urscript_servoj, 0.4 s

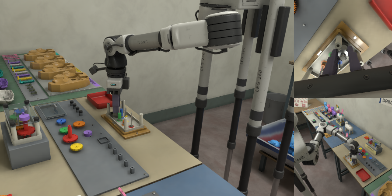R joints -54 101 100 125 87 76 -35, 630 -51 38, 0 0 -100, -58 -82 0, 22. Torso joints 611. Base. Camera 1036 792 457, -50 -78 -38, -85 53 3
servoj([-0.9372, 1.7638, 1.7421, 2.1872, 1.5125, 1.3234, -0.6139])
rq_move(203)
set_torso([0.611])
set_base([0.000, 0.000, 0.0000])

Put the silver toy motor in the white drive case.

servoj([-0.9359, 1.7628, 1.7437, 2.1850, 1.5139, 1.3225, -0.6129])
rq_move(169)
